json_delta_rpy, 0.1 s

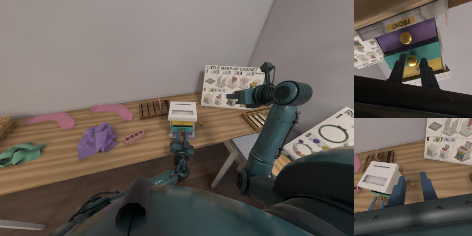R 464 -364 306, 84 7 -54, 8 -100 0, 29. L 493 -152 83, 95 -31 1, 26 82 51, 29. Base. Head -15 44. Camera 108 -21 588, 70 -19 -69, -26 -97 0

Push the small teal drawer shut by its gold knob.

{"left": {"position": {"x": -0.6, "y": 0.2, "z": -0.7}, "rotation": {"roll": -6.7, "pitch": 1.8, "yaw": -0.2}}}
